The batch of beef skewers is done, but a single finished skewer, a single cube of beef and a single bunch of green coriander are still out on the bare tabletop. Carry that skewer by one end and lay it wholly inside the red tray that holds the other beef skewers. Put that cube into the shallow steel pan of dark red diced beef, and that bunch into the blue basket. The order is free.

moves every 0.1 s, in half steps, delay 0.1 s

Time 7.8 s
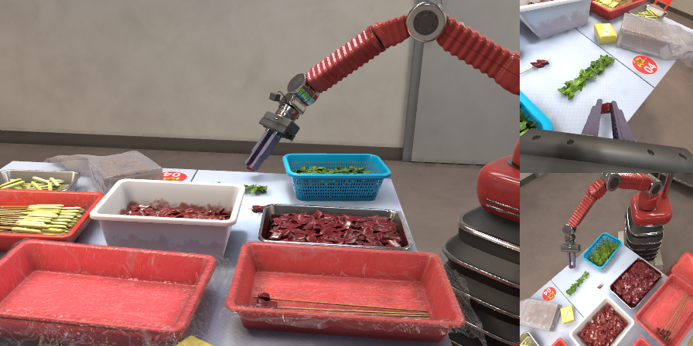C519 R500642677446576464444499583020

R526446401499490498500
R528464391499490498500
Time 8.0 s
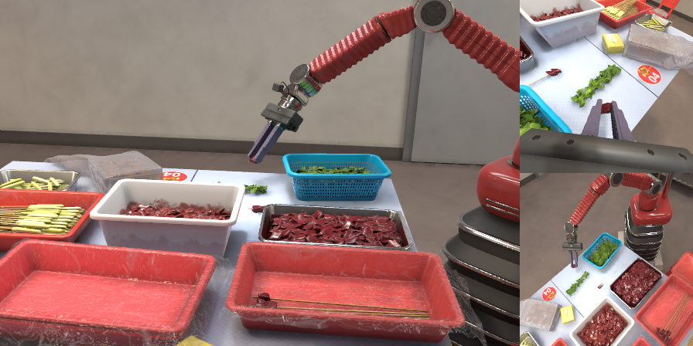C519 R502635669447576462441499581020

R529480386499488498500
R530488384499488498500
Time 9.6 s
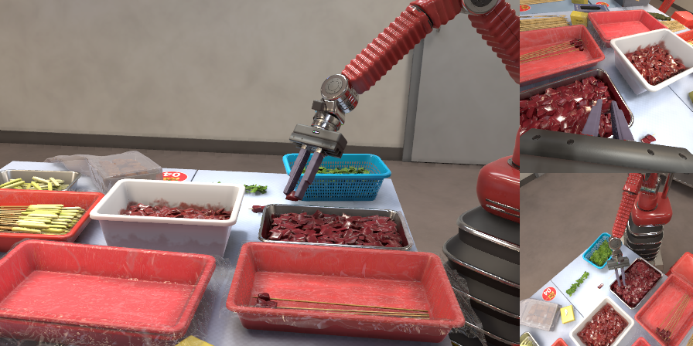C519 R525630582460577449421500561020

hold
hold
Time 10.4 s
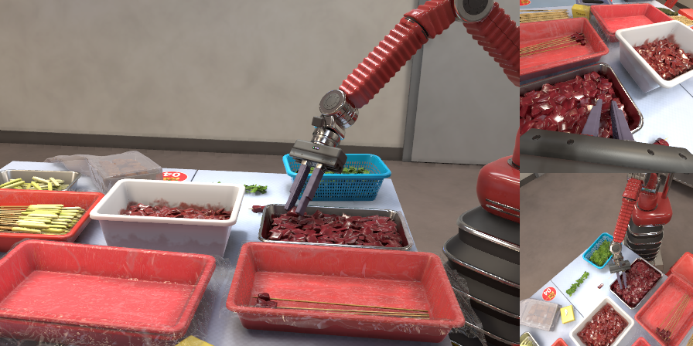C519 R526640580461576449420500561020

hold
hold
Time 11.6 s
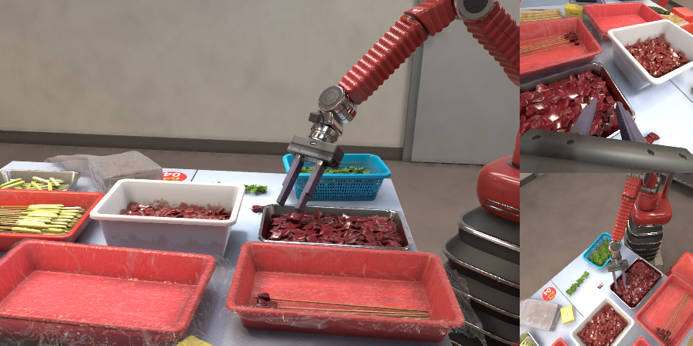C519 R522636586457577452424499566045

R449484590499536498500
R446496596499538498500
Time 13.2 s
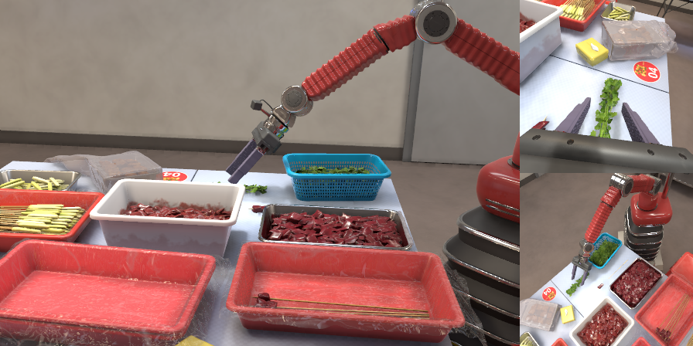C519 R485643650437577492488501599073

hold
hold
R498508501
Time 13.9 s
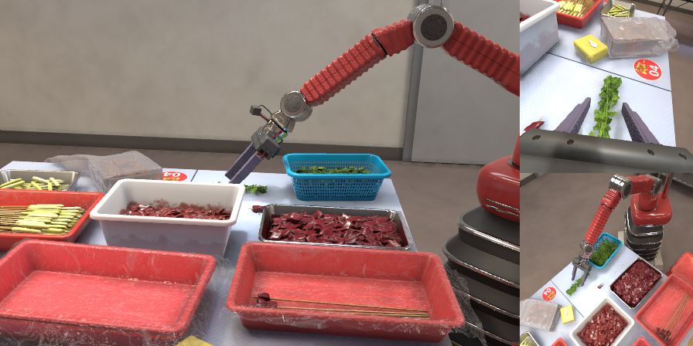C519 R484648650436577492488500599073

R498520501
hold
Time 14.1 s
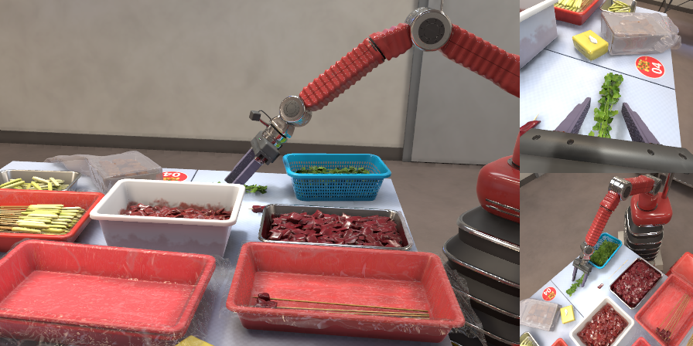C519 R484651650436577492487500599073

hold
hold
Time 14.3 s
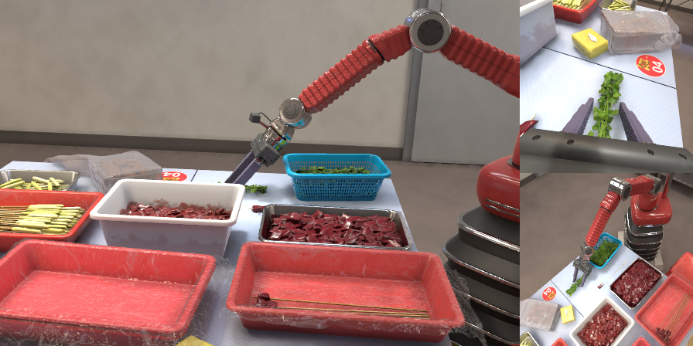C519 R484652651436577492488500599056

hold
hold
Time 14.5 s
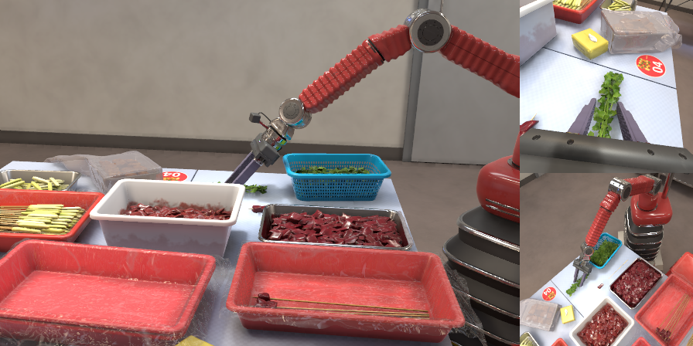C519 R484652650436577492487500599048

R500498500
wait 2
R500496500500500500497
R500496500500500500496
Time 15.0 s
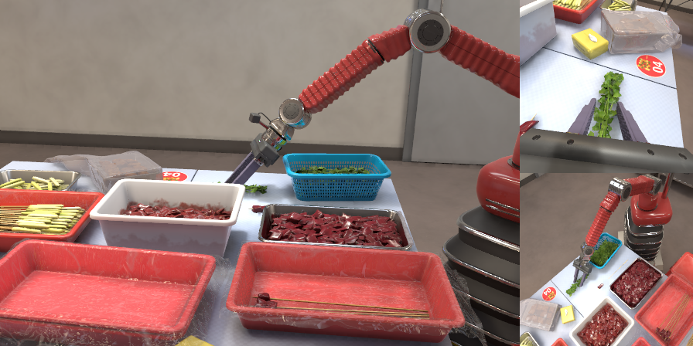C519 R484652650436577492488500599048

hold
hold
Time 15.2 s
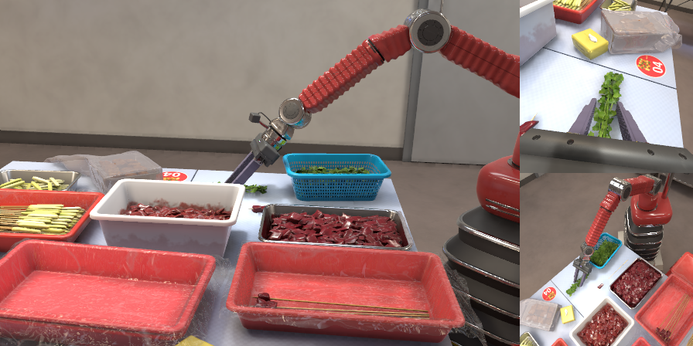C519 R484652650436577492487500599044

R500498500500500500497
hold
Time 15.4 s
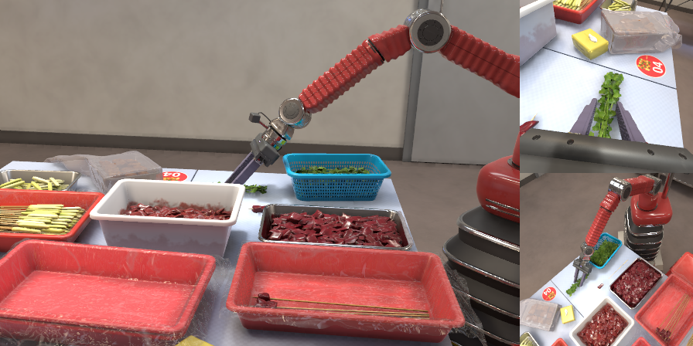C519 R484652650436577492487500599041

R500498500500500500497
hold
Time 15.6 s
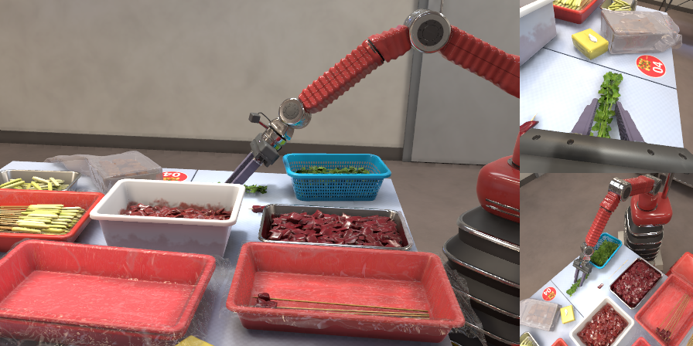C519 R484652650436577492488500599038

R503498501500500500497
hold
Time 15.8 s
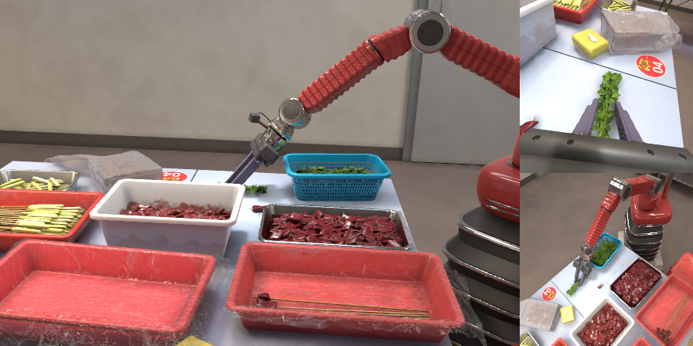C519 R484652650436577492488500599036

R501498502500500500497
hold
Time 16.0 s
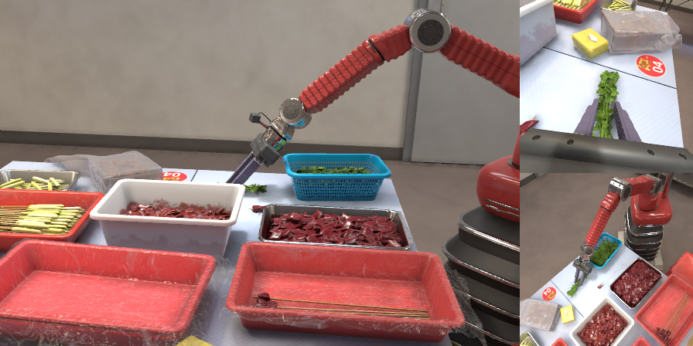C519 R484652650436577492487500599035

R500488500
R500470500
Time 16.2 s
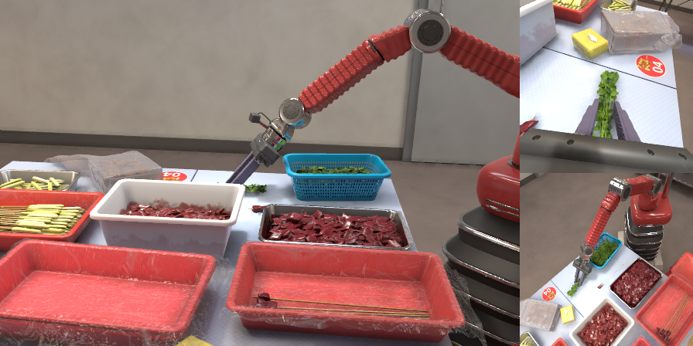C519 R484652650436577492487500599034

R500442500498502501500
R503418501496504502500
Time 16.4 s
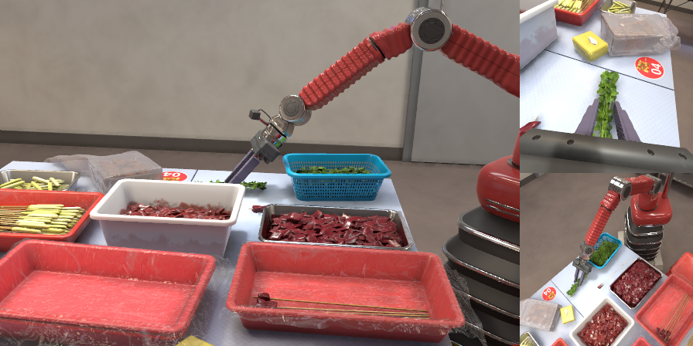C519 R484648650436577492488500599034

R513400501496506500500
R530396500496508500500
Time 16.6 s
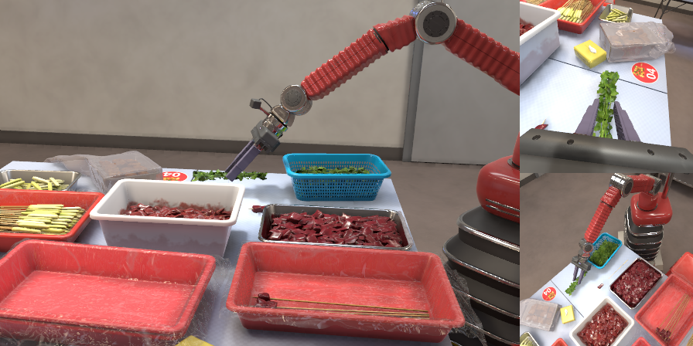C519 R484640650436576492489502599034

R552406500496508500500
R577426503497508499500
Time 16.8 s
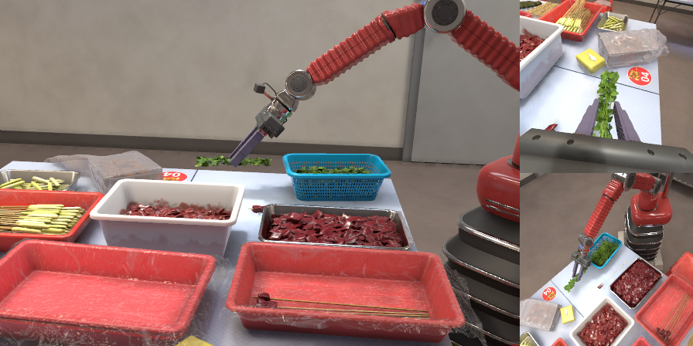C519 R488629650436576493492503600034

R595450504497508499500
R607470503499510498500
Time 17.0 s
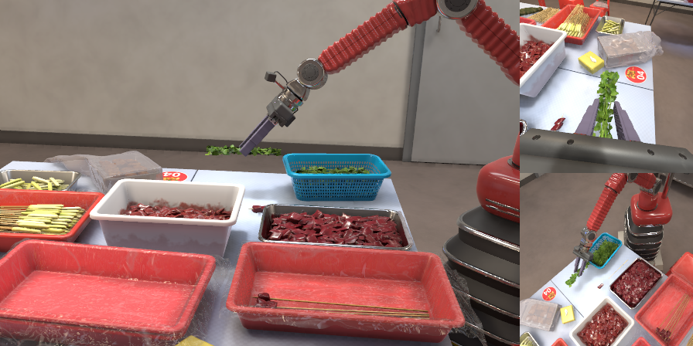C519 R496622651435576494495504600034

R612486504499510498500
R614490503499508498500
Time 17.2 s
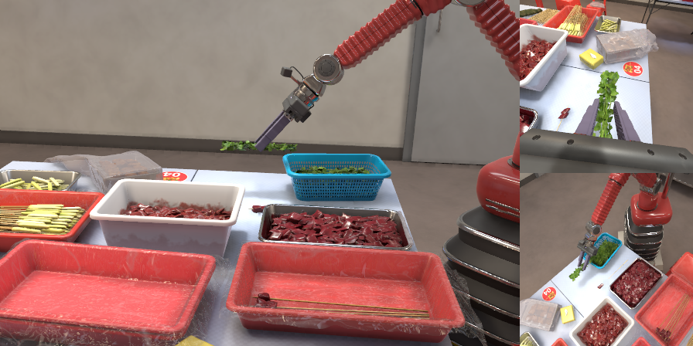C519 R507620651435576496499504600034

R614494503497510499500
R612494504497510499500
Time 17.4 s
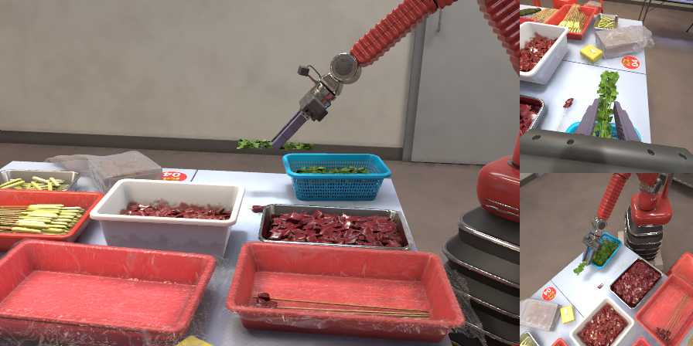C519 R518619652435576497502505600034

R613496505500510500500
R615498507502510499500
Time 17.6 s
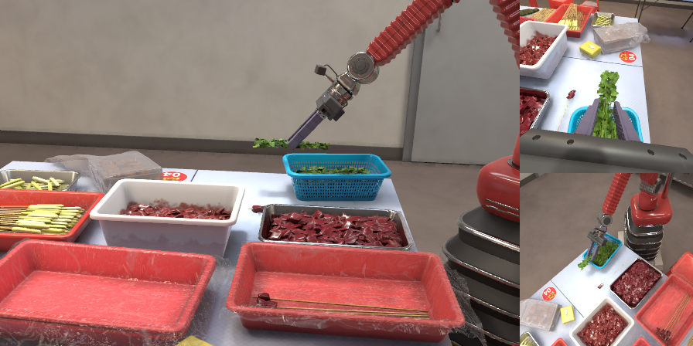C519 R529618652435576499506506600034

R613504507502514499500
R608514510506516498500
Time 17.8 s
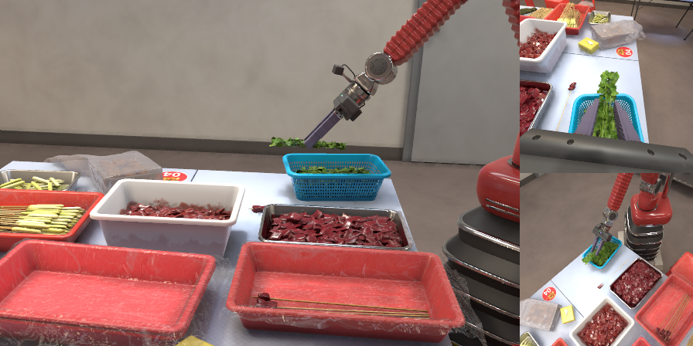C519 R541618652435576502509505599034

R588524509507516495500
R564530508508512494500
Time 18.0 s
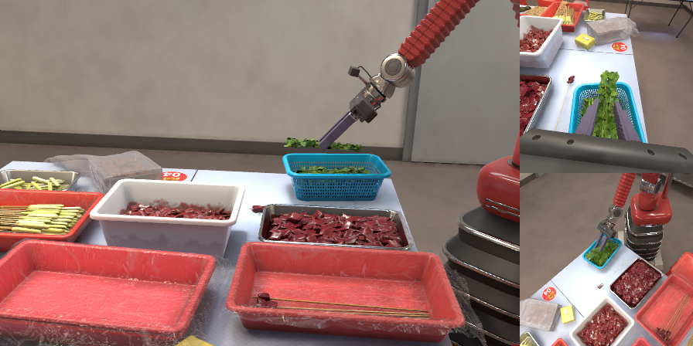C519 R550619653435576507515503599034

R537526506
R514514503504504498500
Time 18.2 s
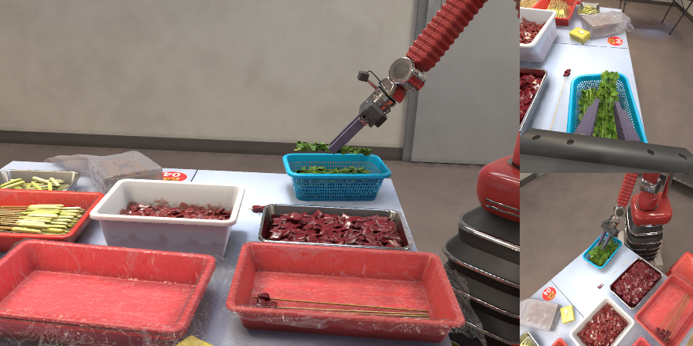C519 R556622654436576511518501598034

hold
hold
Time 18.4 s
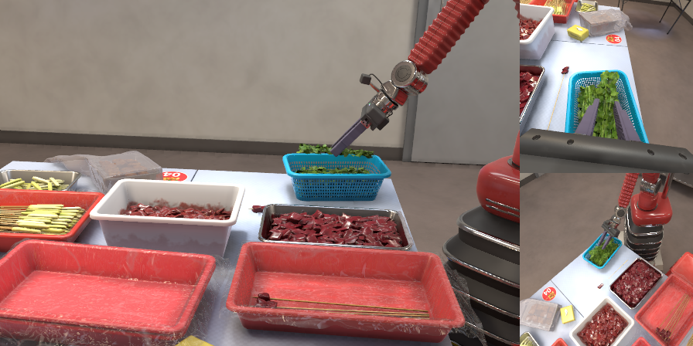C519 R557623654437576513520500598034

hold
R499504503
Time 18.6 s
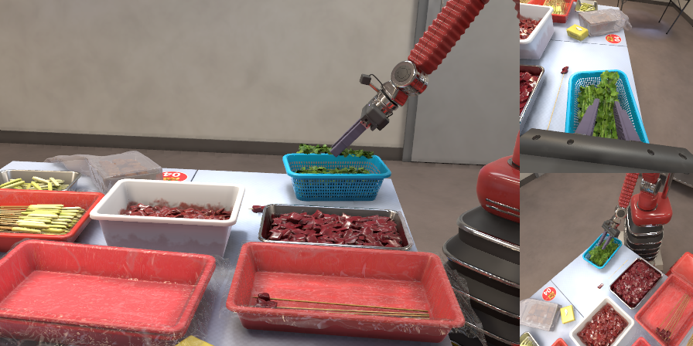C519 R557623654437576513520500598034

R499510507497498499500
R498524512
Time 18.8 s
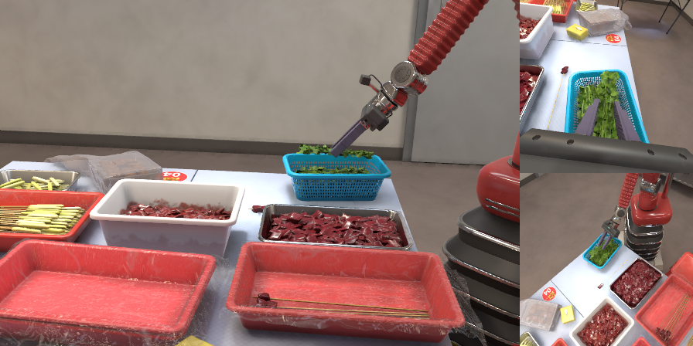C519 R557624655437577513520500598034

R499534513500500500500
R500542511
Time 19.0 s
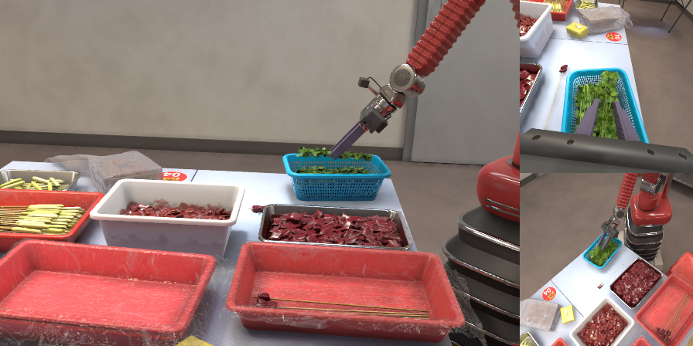C519 R557627656437577512519501598034

R499540507
R500532504
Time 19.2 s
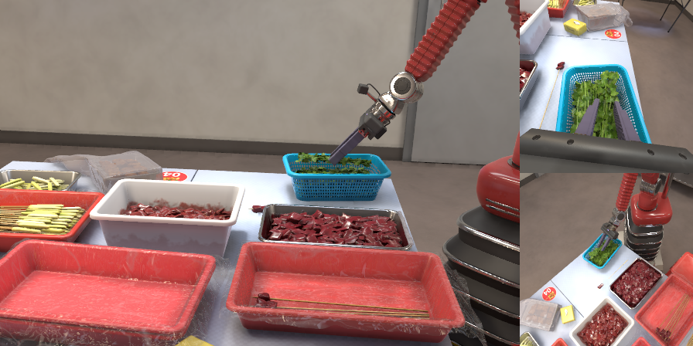C519 R557631657437577512519500598034

R499522503500500500514
hold
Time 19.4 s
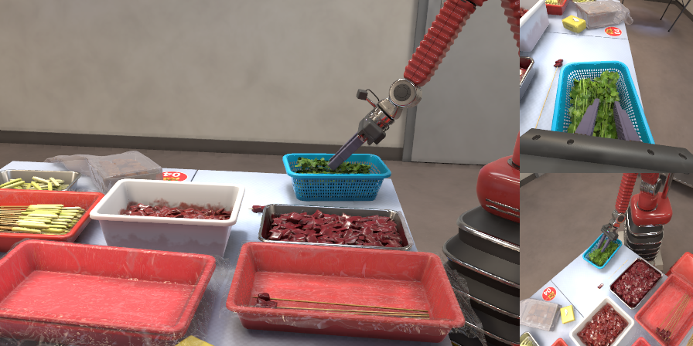C519 R557635657437577512519500598034

R500502500
hold
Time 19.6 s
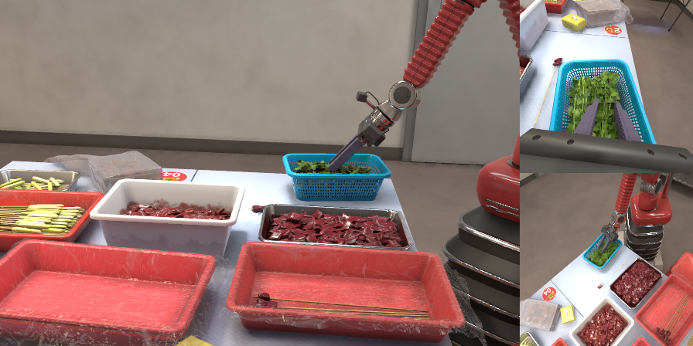C519 R557636657437577512519500598040

hold
hold
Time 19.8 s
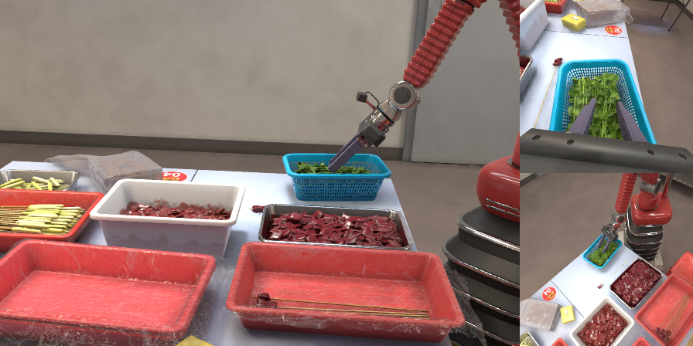C519 R557636657437577512519500598048

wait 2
R503480492501500502500
R506460478501500502478
R511442452499496503500
